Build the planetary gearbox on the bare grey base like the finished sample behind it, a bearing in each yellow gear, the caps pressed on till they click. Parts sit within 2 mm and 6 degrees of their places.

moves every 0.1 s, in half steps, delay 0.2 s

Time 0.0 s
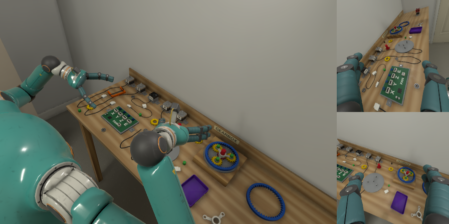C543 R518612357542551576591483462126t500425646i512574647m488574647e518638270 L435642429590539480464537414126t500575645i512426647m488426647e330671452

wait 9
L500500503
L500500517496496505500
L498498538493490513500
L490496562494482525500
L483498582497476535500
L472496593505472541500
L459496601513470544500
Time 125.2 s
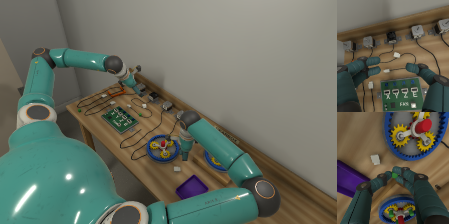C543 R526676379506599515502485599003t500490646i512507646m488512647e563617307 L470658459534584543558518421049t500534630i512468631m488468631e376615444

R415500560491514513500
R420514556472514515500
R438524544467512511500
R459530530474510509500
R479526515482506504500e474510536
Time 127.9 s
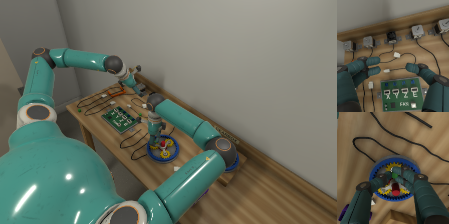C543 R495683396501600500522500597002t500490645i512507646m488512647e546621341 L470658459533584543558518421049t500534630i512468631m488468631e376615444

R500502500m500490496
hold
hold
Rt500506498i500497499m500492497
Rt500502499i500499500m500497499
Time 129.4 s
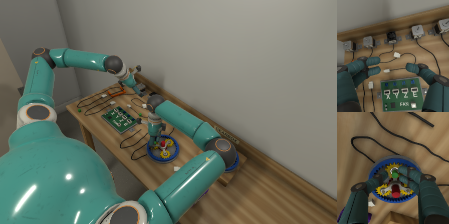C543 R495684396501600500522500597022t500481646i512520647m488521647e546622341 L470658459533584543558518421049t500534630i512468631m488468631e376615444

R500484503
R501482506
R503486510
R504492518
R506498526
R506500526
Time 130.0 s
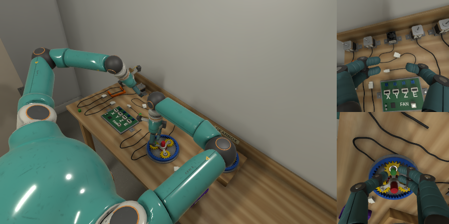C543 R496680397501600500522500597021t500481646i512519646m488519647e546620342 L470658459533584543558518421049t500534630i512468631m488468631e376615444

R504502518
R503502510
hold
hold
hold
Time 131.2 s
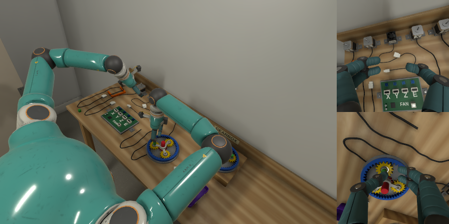C543 R497681403501600500522500597020t500482645i512519646m488519647e543621344 L470658459534584543558518421049t500534630i512468631m488468631e376615444

R502534501
hold
R502532504t500496503
Rt500496504
Rt500495505
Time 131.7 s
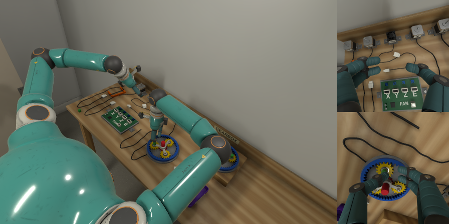C543 R497682402500600499522501597019t500483643i512519646m488519647e543622344 L470658459534584543558518421049t500534630i512468631m488468631e376615444

R502530501
R502524501t500495505
R502518501e502498497
R500512500t500494504e502496497
R501508498t500494503
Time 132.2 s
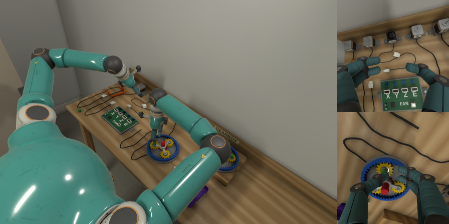C543 R497681403500600498522501597019t500482645i512519646m488519647e543622345 L470658459534584543558518421049t500534630i512468631m488468631e376615444

R501502498
R500498500t500494502
R500496500
R500496500t500496500
R500496500t500501498
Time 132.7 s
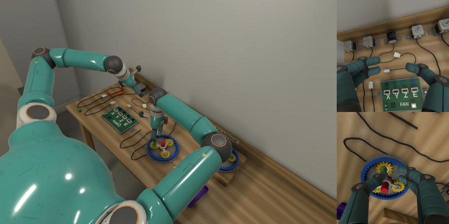C543 R497681403500600499522501597022t500479648i512519646m488519647e543620344 L470658459533584543558518421049t500534630i512468631m488468631e376615444

Rt500504497
R500500500
Rt500503499
Lt500500501i500499501
Lt500504506i500494506m500495505
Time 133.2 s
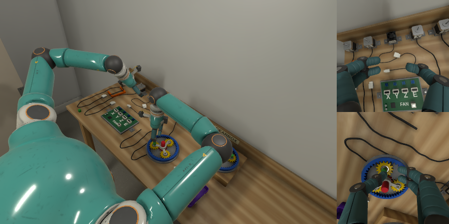C543 R497680403501600500522500597021t500480646i512519646m488519647e543620344 L470658459534584543558518421049t500534630i512468631m488468631e376615444

Lt500514512i500482513m500482513
Lt500527515i500468515m500468515
Lt500533510i500466509m500465509
Lt500525504i500477503m500477503
Lt500516500i500489500m500489500
hold
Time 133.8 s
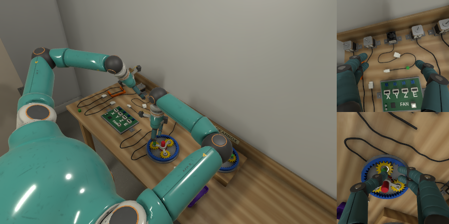C543 R497680403501600500522500597021t500481646i512519646m488519647e543620344 L470658459533584543558518421116t500565647i512432647m488432647e376615444

hold
R500498500 L508516499495500504500t500496499i500505500m500505500
R500496500 L516536499489500509500t500488500i500512500m500512500
R500492500 L522558494478502516500t500489499i500512500m500511500
R500488500 L525574486470502525500t500490499i500511499m500511499
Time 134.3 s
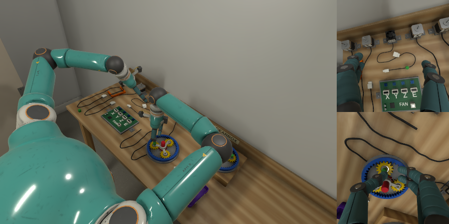C543 R497680403501600500522500597021t500481646i512519646m488519647e543620344 L471661459532586541558517420126t500573646i512429647m488429647e377615444

R500484500500498500500 L520578475463502530500t500493500i500511500m500511500
R504478498502500501500 L512572467461502531500t500494500i500511500m500511500
R525466486516506499500 L505554466466500527500t500494500i500512500m500512500
R550456472530512497500 L501534471475500521500t500494500i500512500m500511500
R579462456540516492500 L500516480483500513500t500493500i500512500m500511500
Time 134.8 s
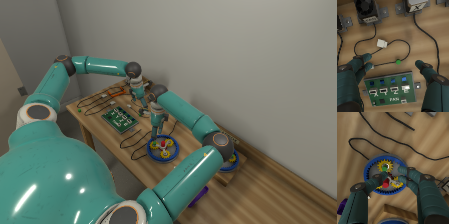C543 R498675402500600502523498597021t500481646i512519646m488519647e544618343 L475680452509599511554505416094t500558646i512448647m488447647e393624448

R599472445547518489500 L498508489490500507500t500492500i500512500m500512500
R605480440548520485500e563488354 L499504494t500491500i500512500m500512500
R606484441543522482500 Lt500491500i500512500m500512500
R605486443529520484500 Lt500491500i500512500m500512500
R609484445514520488500 Lt500491500i500512500m500512500
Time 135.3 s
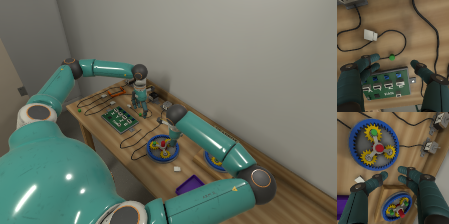C543 R522666390514591540536458583021t500481646i512519646m488519647e561614313 L475684448500600500554500416065t500547646i512465647m488464647e400627448

R610484446503522490500 Lt500489500i500505500m500507500
R609484448499524492500 Lt500488500i500505500m500506500
R607484447496524492500e493482428 Lt500488500i500503500m500504500
R605484447493522493500 Lt500488500i500503500
R589486455496518495500 Lt500497499i500504499m500504499
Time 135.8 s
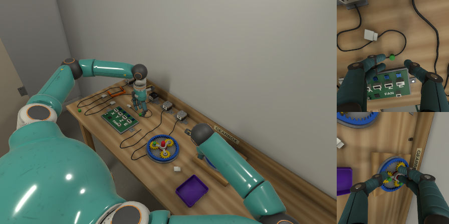C543 R552662375532584544546446570021t500481646i512519646m488519647e565612284 L474683448500600500554500416038t500532646i512477647m488477647e400627448

R572488465500514497500 Lt500497500i500501500m500501500
R548492478500510500500 Lt500497499i500502499m500502499
R528494485 Lt500492498i500505499m500504499
R512498494500502500500 Lt500498500i500501500m500501500
R503500500 Li500498501m500498501
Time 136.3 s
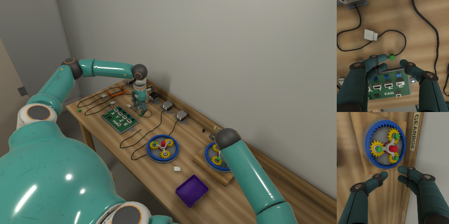C543 R572659366540584537554446565021t500481646i512519646m488519647e563610271 L474683448500600500554500416025t500523645i512480646m488481646e400627448

Lt500502501i500497501m500497501
hold
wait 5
L499506502
L499514502
L500520503
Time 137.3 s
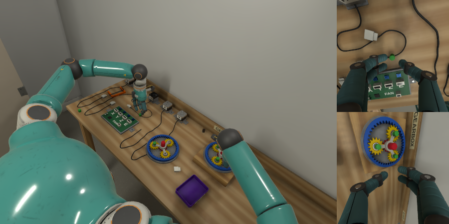C543 R573659365540584537554446564021t500481646i512519646m488519647e562610270 L474683448500600500554500416025t500522645i512480647m488480647e400627448

L502522501
L500520500
L500516500
L500512500
L500508500
